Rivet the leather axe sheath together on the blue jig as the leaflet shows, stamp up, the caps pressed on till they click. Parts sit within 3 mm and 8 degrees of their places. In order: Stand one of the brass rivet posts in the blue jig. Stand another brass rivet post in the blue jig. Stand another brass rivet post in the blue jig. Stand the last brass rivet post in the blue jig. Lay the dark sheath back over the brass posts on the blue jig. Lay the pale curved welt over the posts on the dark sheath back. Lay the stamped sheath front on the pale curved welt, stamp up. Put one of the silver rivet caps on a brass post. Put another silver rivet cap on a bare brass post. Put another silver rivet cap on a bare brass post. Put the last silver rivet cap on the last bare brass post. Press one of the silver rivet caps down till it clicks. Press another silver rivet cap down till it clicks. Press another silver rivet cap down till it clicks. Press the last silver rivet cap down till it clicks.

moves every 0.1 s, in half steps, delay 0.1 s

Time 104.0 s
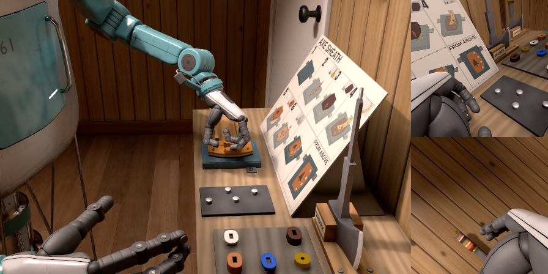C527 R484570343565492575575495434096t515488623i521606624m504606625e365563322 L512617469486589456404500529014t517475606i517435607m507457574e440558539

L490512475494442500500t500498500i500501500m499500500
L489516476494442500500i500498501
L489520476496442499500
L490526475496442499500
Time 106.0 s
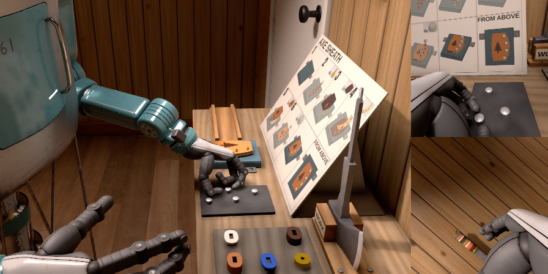C527 R484570343565492575575495434096t515488623i521606624m504606625e365564322 L514632448527584453413500450012t517472606i518434608m506457574e417584495

Lt500500501i499499500
Lt501498501i500503500
Lt500495500i500505500
Lt500495500
Li501505500
Li501505500
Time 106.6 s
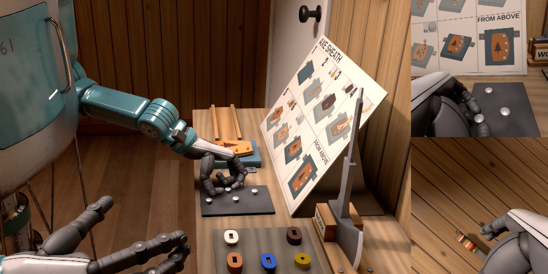C527 R484570343565492575575495434096t515488623i521606624m504606625e365564322 L515632448527584452413500450007t518469606i518437608m506457573e417584495

hold
Lt500498500i500505500
Lt500501499i500501499
Lt500498498i500502498m501499498
Lm501500497
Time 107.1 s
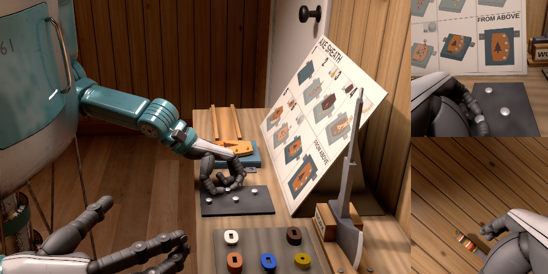C527 R484570343565491575575495434096t515488623i521606624m504606625e365564322 L515632448527584452413500450003t518467606i519442608m506457573e417584495

Lt500497499i500503499m500500497
Lt500498500m500500497
L499500501m500500497
L499488501m500500497e506498514
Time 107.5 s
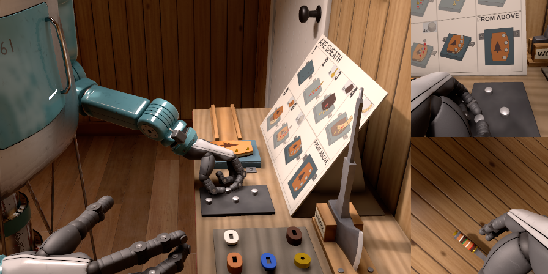C527 R484570343565491575575495434096t515488623i521606624m504606625e365564322 L514632448527584453413500450002t518466605i518442607m506457570e417584495

L500470503500498500500m500500497e512496528
L506446514500494500500t500500499i501502499e511494526
L513436533500488500500m500499499e506496517
L522454561500476500500m500499501e502498507
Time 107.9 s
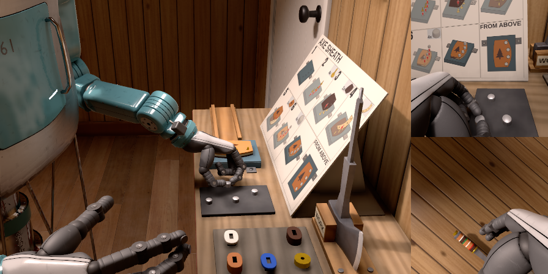C527 R484570343565492575575495434096t515488623i521606624m504606625e365564322 L515624450528584453415499447002t518467606i519442607m506457566e419583500

L532480586500464500500t500499500m500500501e501502499
L537496599500456500500i500502500m500500501e502504489
L537500599501456499500e512502492
L534502593501460499500e520500499
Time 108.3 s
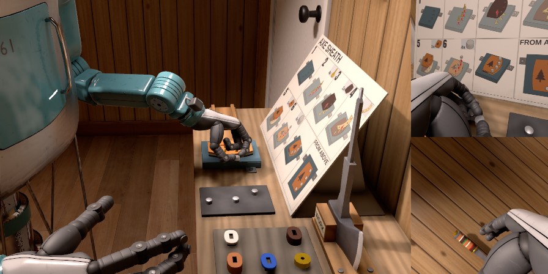C527 R484570343565492575575495434096t515488623i521606624m504606625e365564322 L521620466538584461429499430003t518467606i519442608m506456567e419583500

L532504586501466501500e521502501
L522510561501476501500t500498499i500503499m500500501e517502496
L513514533500486500500
L506510514
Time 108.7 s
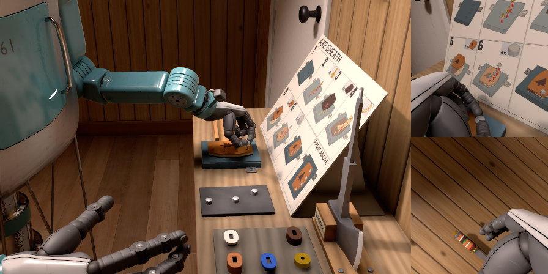C527 R484570343565492575575495434096t515488623i521606624m504606625e365564322 L528621484546584471448499415002t518466606i519442608m506456567e423583500

hold
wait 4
L499500499
hold
hold
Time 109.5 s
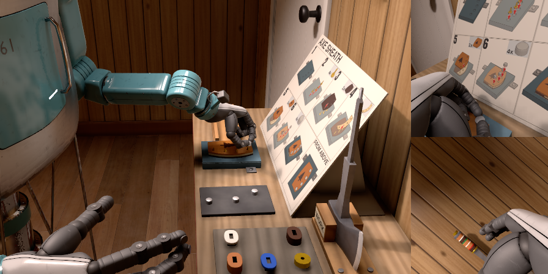C527 R484570343565492575575495434096t515488623i521606624m504606625e365564322 L529622486547584472450499413002t518466606i518442608m506456568e424583499

hold
L501504499
L503506500
L501508501
L500510500
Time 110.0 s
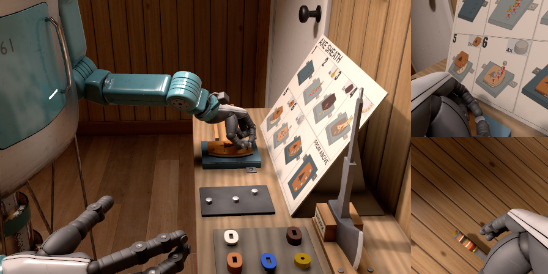C527 R484570343565492575575495434096t515488623i521606624m504606625e365564322 L529623486547584472450499413002t518466606i518442608m506456568e424583499

L500510500
L500508500
L500506500
hold
